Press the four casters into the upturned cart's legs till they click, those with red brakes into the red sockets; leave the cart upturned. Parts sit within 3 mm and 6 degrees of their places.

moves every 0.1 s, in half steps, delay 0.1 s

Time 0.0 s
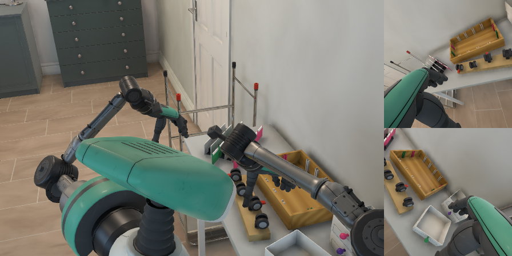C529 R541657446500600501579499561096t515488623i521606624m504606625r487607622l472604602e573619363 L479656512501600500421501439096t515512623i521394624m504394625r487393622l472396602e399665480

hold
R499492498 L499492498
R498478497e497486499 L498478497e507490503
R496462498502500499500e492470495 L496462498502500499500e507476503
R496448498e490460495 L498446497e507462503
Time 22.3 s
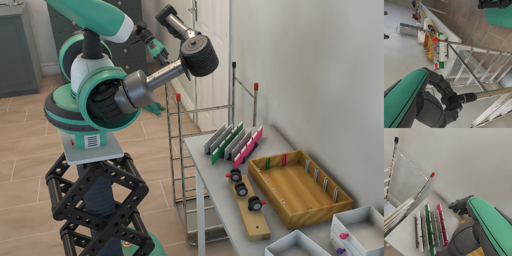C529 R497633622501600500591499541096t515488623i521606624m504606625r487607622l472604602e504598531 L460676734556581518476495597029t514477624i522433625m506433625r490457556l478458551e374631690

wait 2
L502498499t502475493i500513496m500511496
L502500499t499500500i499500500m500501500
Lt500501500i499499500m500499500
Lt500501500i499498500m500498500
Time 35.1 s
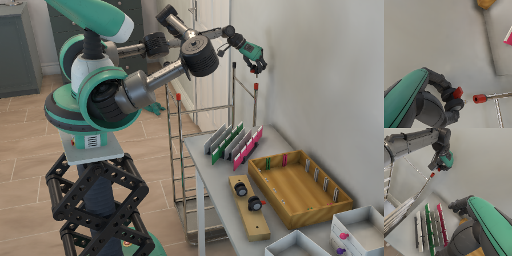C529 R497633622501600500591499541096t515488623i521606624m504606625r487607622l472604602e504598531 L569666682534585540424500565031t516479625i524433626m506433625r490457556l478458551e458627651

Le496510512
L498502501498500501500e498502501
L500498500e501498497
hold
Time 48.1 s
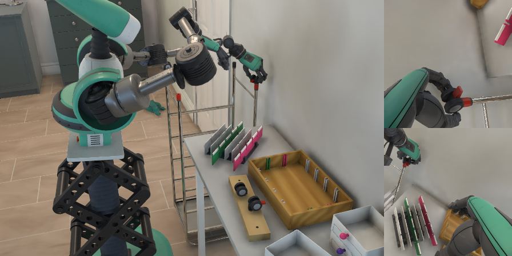C529 R513633605501600500597499523096t515488623i521606624m504606625r487607622l472604602e501598515 L569677683533587537424500565049t516487624i524423625m507423625r490457559l478459554e454646677

L500502500r500503504l501502504
Lr500502504l501501504
Lt499499500
Lr500500502
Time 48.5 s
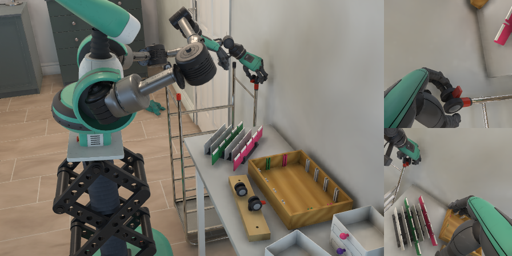C529 R513633605501600500597499523096t515488623i521606624m504606625r487607622l472604602e501598515 L569678683533587537424500565048t515485624i524422625m506422625r490460564l479461559e454646677

Lr500500502l500500501
L499492498
L495482496
L493468493
L492454488
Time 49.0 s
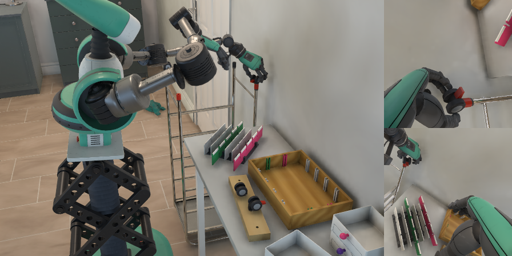C529 R513633605501600500597499523096t515488623i521606624m504606625r487607622l472604602e501598515 L568674682533587537424500565048t515485624i524422625m506422625r490460566l478461560e454645678

L495446474
L498444453502502499500
L503452431503504498500e511480498
L510462420503506498500e517486489
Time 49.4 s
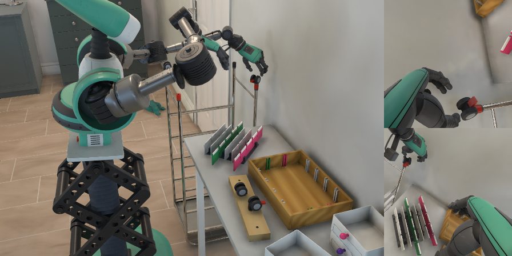C529 R513633605501600500597499523096t515488623i521606624m504606625r487607622l472604602e501598515 L568663673534586538425500567048t515485624i524422625m506422625r490460566l478461560e455642678

L513474420503506498500e520496483
L512480430503506498500e520496483
L507484445
L506488461501502497500
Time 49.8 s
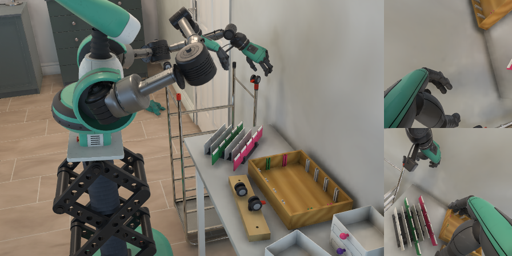C529 R513633604501600500597499523096t515488623i521606624m504606625r487607622l472604602e501598515 L571658658537585539428499569048t515485624i524422625m506422625r490460566l478461560e459640675

L503494475
hold
hold
hold
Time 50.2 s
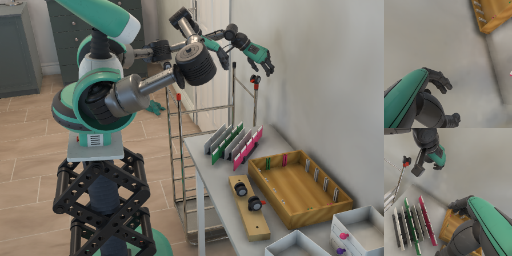C529 R513633605501600500597499523096t515488623i521606624m504606625r487607622l472604602e501598515 L571658655538584539428500570048t515485624i524422625m506422625r490460566l478461560e460640674

B498498496
L500498500 B492494487
B484487474
B475481461
B467475450
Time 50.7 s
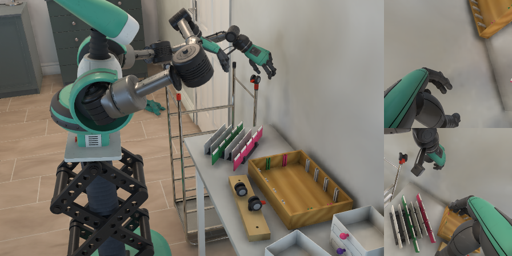C529 R512634596500600500598500517096t515488623i521606624m504606625r487607622l472604602e492598503 L573659643539585536432501573048t515485624i524422625m506422625r490460566l478461560e462640664

B460471441
B457469434
B455468430
B455468430
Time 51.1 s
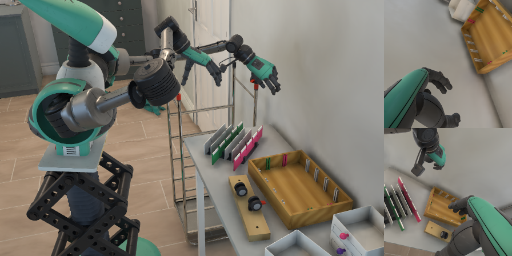C529 R500633561501600500600499499096t515488623i521606624m504606625r487607622l472604602e463598472 L569658596545584529446500584048t515485624i524422625m506422625r490460566l478461560e465640637

B456469434
B460472440
B466475448
B474480458
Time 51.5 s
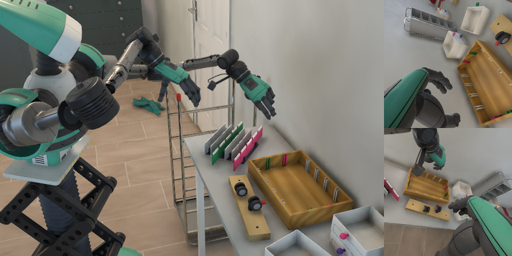C529 R481633528501600500598499481096t515488623i521606624m504606625r487607622l472604602e431598449 L555657550550584520463500593048t515485624i524422625m506422625r490460566l478461560e462640611

B482486471
B491493485
hold
hold
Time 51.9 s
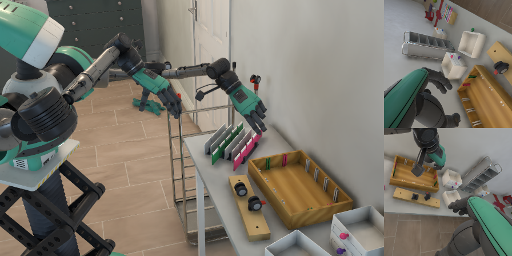C529 R473633517501600500596499473096t515488623i521606624m504606625r487607622l472604602e420598444 L548657533552584516470500595048t515485624i524422625m506422625r490460566l478461560e460640603

hold
hold
hold
L495508492t500503500i500497500m500496500
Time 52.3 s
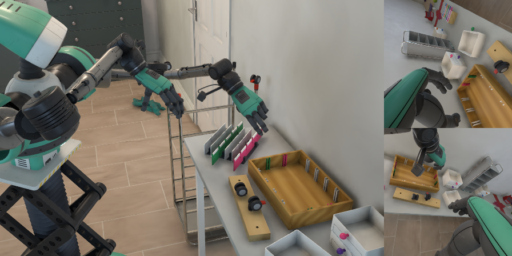C529 R474633517501600500596499474096t515488623i521606624m504606625r487607622l472604602e421598444 L549658534551584516470500595048t515485624i524422625m506422625r490460566l478461560e460640603

L495522484500502500500t500507500i500493500m500493500
L490540473
L488550463501504497500
L483562452
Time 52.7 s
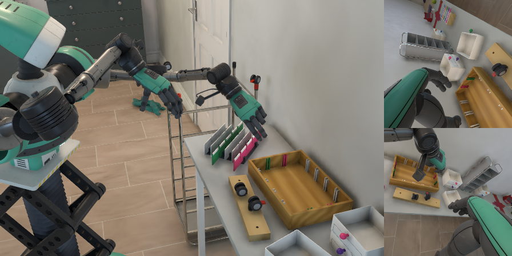C529 R474633517501600500596499474096t515488623i521606624m504606625r487607622l472604602e421598444 L548664529552584516471500596061t515491624i524415625m506415625r490460566l478461560e460644602

L479570445501504497500
L476578441501506497500
L479580442501506497500
L481582445501506497500
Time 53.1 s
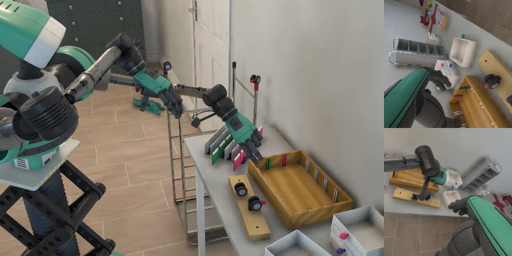C529 R474633517501600500596499474096t515488623i521606624m504606625r487607622l472604602e421598444 L544679518554583514474500597062t515492624i524415625m506415625r490460566l478461560e459651596

L483582449501504497500
L489576462501504497500
L495566474
L500550488
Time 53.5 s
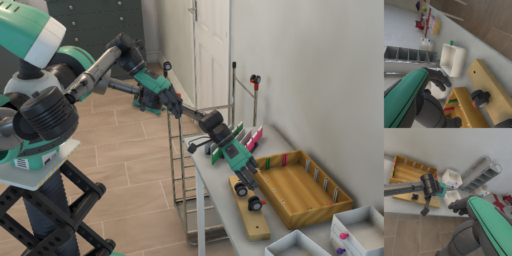C529 R474633517501600500596499474096t515488623i521606624m504606625r487607622l472604602e421598444 L541696508555582513477500597062t515492624i524415625m506415625r490460566l478461560e458657590

L502534496
L503516501
hold
hold
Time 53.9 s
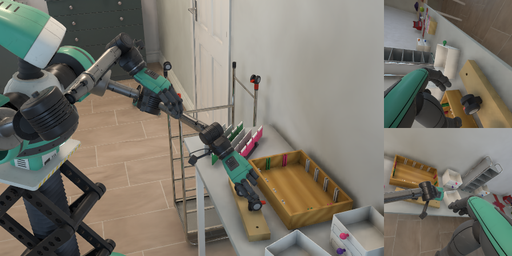C529 R474633517501600500596499474096t515488623i521606624m504606625r487607622l472604602e421598444 L542702507556582513477500597062t515492624i524415625m506415625r490460566l478461560e457659588

hold
L500500500
L500502500t500496500i500503500m500503500
L504514502t500493500i500506500m500505500
L508528505499500498500m500505500e499502498
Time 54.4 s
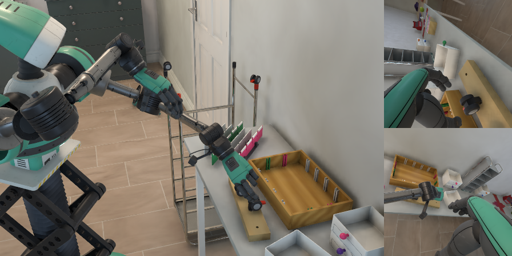C529 R474633517501600500596499474096t515488623i521606624m504606625r487607622l472604602e421598444 L542704507556582513477500597055t515488624i524418625m506418625r490460566l478461560e457659588

L512544507t500495500i500505500m500505500
L514552507t500496500i500505500m500505500
L510548505i500505500m500505500
L508536502t500497500i500505500m500505500
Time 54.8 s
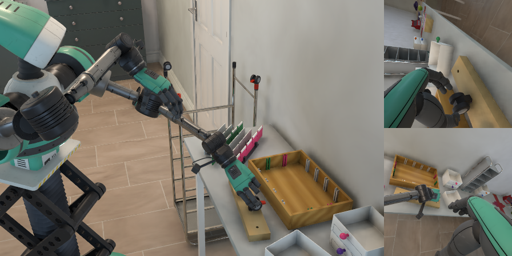C529 R474633517501600500596499474096t515488623i521606624m504606625r487607622l472604602e421598444 L545714509556582513477500597043t515483624i524424625m506424625r490460566l478461560e456661586

L503518501t500497500i500505500m500505500
L500506500t500496500i500505500m500505500
Li500504500m500505500
Lt500496500i500504500m500505500
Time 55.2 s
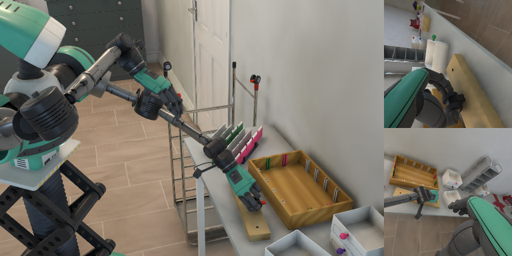C529 R474633517501600500596499474096t515488623i521606624m504606625r487607622l472604602e421598444 L545716509556582513477500597034t515480624i524431625m506430625r490460566l478461560e456662584

Lt500501500i500504500m500505500
Lt500499500i499500500m500501500
Lt500493499i499502500m500502499r500500499l501500499
Lt501486498i499504499m500504498r500500497l501500497
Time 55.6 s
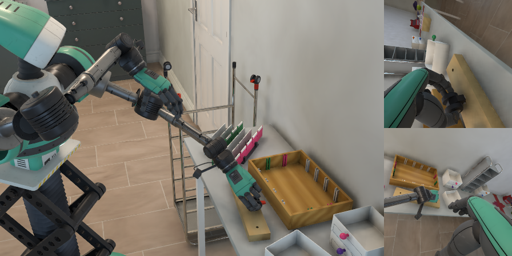C529 R474633517501600500596499474096t515488623i521606624m504606625r487607622l472604602e421598444 L545716508556582513477500597033t515480624i523432625m506432626r490460566l479461559e456662584

Lt501484497i500506498m500506497
Lt501486497m500507497r500500497l501500497
Lt501485497i499507499m500508498r500500497l501499497
Li499507499
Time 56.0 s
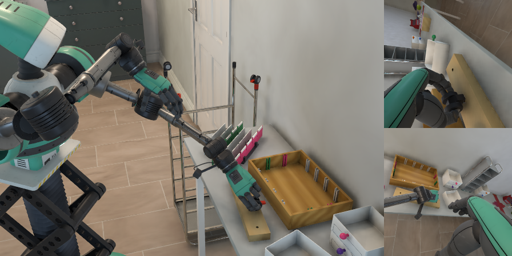C529 R474633517501600500596499474096t515488623i521606624m504606625r487607622l472604602e421598444 L545716509556582513477500597031t515478624i523432625m507432625r490460561l479461555e456662584

Lr500500497l500500498
Ll500500498
L501498502r500499497l500500498
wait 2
L501484502m499508497r500499499l500499499
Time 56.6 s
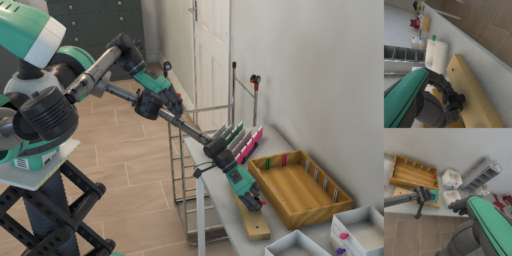C529 R474633517501600500596499474096t515488623i521606624m504606625r487607622l472604602e420598444 L545716509556582513477500597031t515478624i524432626m507433626r490459557l479460552e456662584

L501468502
L500450500
L498440504r499499499l500499499
L495426515
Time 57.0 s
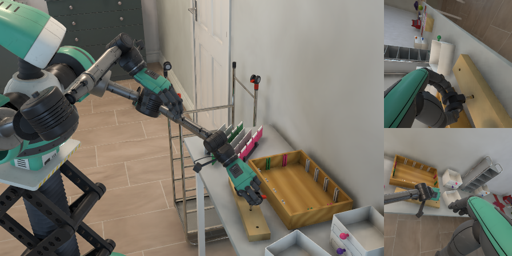C529 R474633517501600500596499474096t515488623i521606624m504606625r487607622l472604602e421598444 L546707509556582513477501597031t515478624i524432626m506433625r490458556l478459551e457659587

L492416532
L486414559
L480424587
L476436606
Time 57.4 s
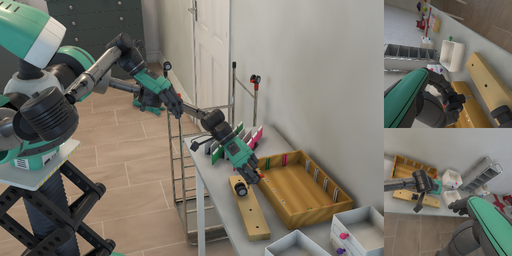C529 R474633517501600500596499474096t515488623i521606624m504606625r487607622l472604602e421598444 L543690521557581513477501597031t515478624i524432626m506433625r490458556l478459551e456655601

L473444613502500499500e472470604
L471448614
L471450614
L470454615
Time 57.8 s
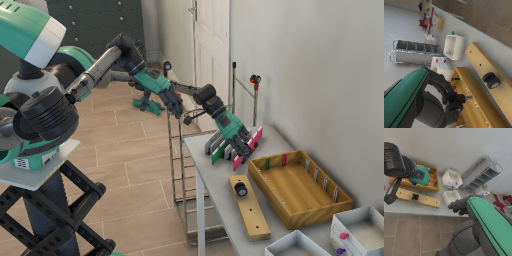C529 R474633517501600500596499474096t515488623i521606624m504606625r487607622l472604602e421598444 L537678544558580513477500597031t515478624i524432626m506433625r490458556l478459551e449648623

L467454614
L464456617501498502500
L462458618
L461462616
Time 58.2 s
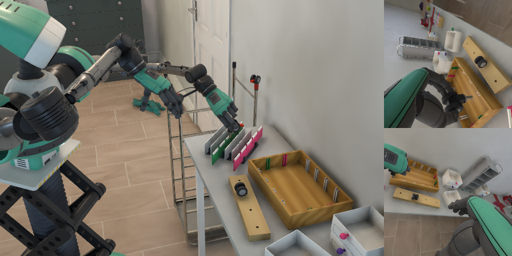C529 R474633517501600500596499474096t515488623i521606624m504606625r487607622l472604602e421598444 L529669569558580514477500597031t515478624i524432626m506433625r490458556l478459551e435639640

L458464615500500500500
L454468616
L452470617t499485497r500499500
L449474616
